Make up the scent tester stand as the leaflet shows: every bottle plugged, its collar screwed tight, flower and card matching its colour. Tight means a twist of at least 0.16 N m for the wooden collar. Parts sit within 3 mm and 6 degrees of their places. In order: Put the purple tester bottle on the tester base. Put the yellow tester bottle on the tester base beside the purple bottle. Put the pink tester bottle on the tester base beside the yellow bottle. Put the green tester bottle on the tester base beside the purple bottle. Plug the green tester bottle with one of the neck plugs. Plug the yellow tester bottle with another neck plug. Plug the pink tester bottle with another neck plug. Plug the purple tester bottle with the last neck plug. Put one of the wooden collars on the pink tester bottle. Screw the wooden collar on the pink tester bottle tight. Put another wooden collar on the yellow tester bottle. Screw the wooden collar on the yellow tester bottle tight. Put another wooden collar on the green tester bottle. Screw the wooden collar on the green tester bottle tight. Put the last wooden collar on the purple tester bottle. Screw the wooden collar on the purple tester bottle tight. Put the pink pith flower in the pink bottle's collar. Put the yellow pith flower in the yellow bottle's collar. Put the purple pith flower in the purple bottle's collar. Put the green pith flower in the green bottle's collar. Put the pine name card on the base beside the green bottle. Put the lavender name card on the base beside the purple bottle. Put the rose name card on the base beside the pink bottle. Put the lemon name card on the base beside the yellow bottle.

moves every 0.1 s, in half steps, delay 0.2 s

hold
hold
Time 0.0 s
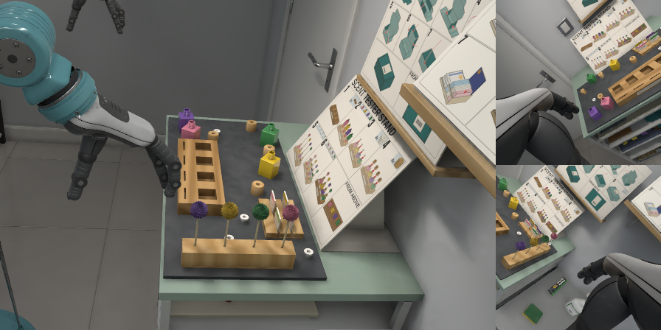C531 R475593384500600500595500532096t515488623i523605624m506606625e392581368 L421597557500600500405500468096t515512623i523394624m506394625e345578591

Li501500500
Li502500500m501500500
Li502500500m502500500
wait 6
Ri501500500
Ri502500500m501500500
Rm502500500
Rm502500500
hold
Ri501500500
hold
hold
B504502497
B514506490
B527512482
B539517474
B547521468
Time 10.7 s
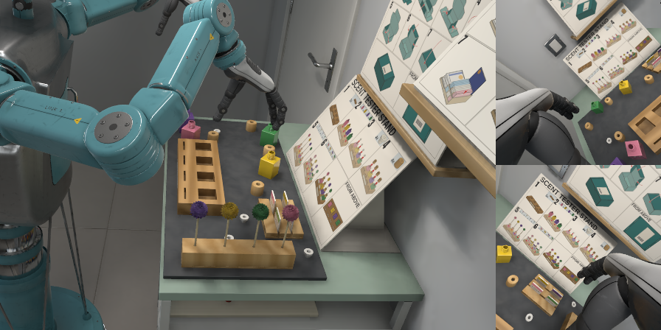C531 R517607476497600503599503512096t515488623i524605624m506606625e470591411 L474597567500600500401500488096t515512623i523394624m506394625e436588624

hold
hold
hold
hold
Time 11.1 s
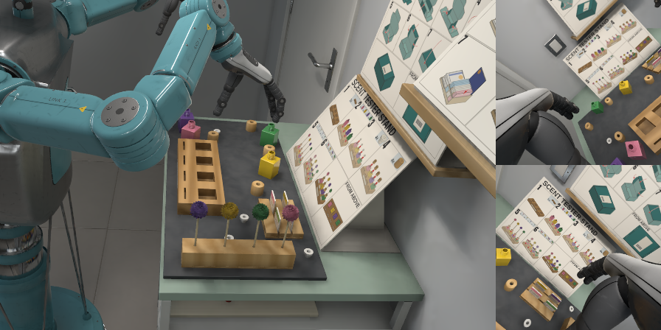C531 R517606480500600500599500512096t515488623i524605624m506606625e471588413 L474597567500600500401500488096t515512623i523394624m506394625e436588624

R490508480500502500500t500504501i500493501m500496500 L505514513500496500500t500496501i501507501m500504500e484502513
R479514459500504500500t500509501i500487501m500490500 L508530527500494500500t500491501i501513501m500510500e464504527
R469522433502506499500t500511501i500486501m500488500 L514552540500490500500t500489501i500514501m500512500e448510536
R462530414500508500500t500513500i500489500m500488500 L518568546500488500500t500487500i500512500m500512500e439510537
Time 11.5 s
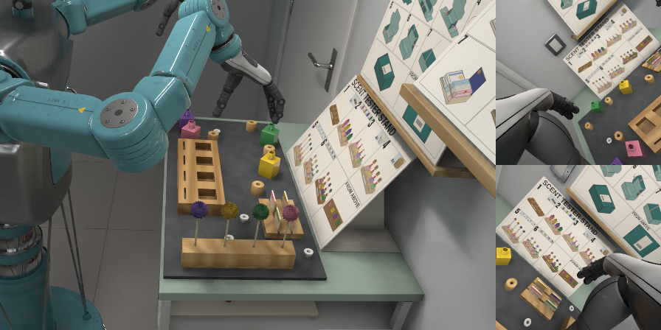C531 R516607478500600500599500511096t515489623i524603625m506605625e471589412 L474598568500600500401500487096t515511623i523396625m506395625e435588625

R455532404500508500500t500512500i500489500m500488500 L518582545500490500500t500489500i500504500m500511500e442522534
R455536402501508502500t500512500i500489500m500488500 L513588538500492500500t500495500i500504500m500505500e453534527
R457534403501508502500t500506500i500496500m500489500 L511588528500494500500i500499500m501500500
R456534401499508503500t500505500i500496500m500495500 L506588521499494498500t500494500i500503500m500502500
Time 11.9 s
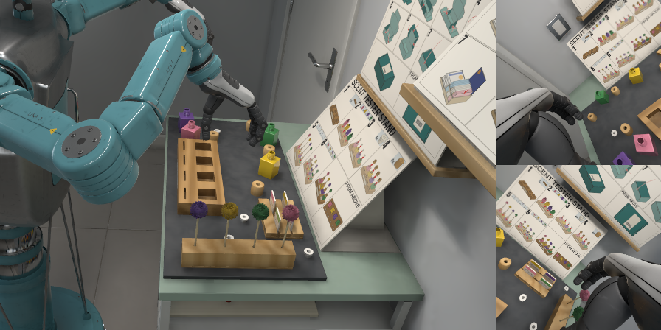C531 R508613461501600500600499506069t515504624i524587626m506590625e461594396 L478612577500600500402500480070t515496624i524412626m506410625e423591633

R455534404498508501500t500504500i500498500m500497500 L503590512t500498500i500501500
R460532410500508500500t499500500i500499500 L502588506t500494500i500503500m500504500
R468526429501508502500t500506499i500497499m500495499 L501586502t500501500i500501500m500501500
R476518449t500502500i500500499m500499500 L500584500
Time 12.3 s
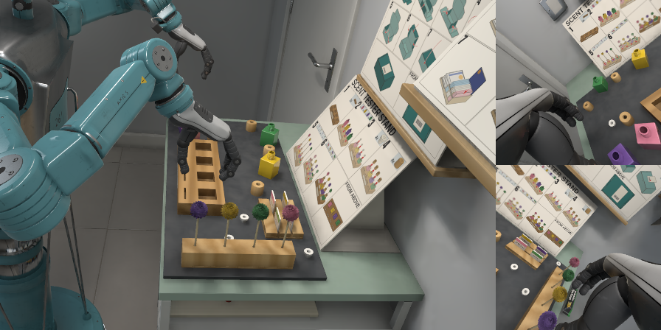C531 R498620440501600500600499500053t515512624i524580626m506581625e440598380 L479631582500600500403500476063t515491624i524414626m506413625e416599636

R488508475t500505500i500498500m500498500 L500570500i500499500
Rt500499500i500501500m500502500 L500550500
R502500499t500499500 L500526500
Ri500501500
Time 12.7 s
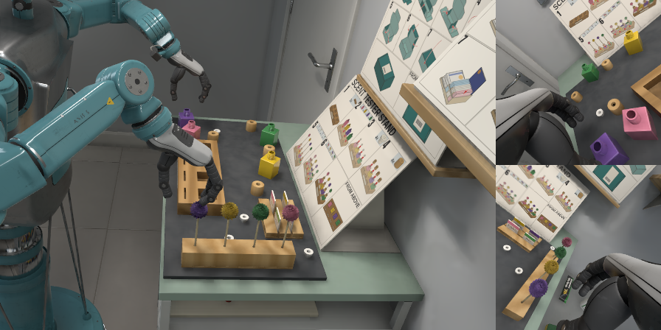C531 R492624429500600501600500497048t515515624i524578625m506578625e426598373 L479648582500600500403500476063t515492624i524415626m506414625e414606637

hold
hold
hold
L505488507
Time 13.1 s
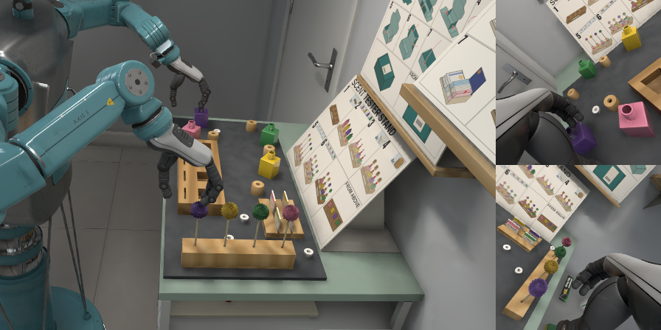C531 R493624429500600501600500497050t515515624i524579625m506580625e426598373 L479652582500600500403500476063t515492624i524414626m506414625e414607637

L513480516500504500500
L529490534500508500500
L542508546500510500500
L539514545500510500500
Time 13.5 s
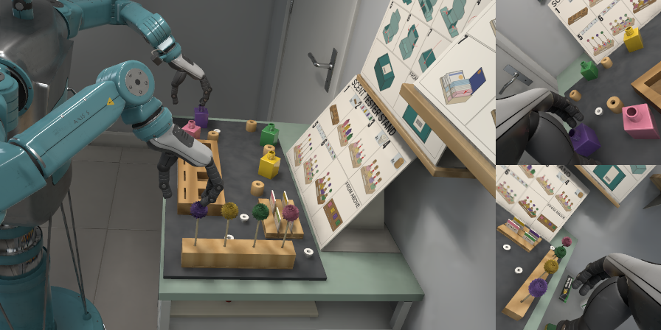C531 R493624429500600501600500497050t515515624i524579625m506580625e426598373 L481649583500600500403500477063t515492624i524414626m506414625e413606637

L529512536500508500500
L516506519
L507502506
hold
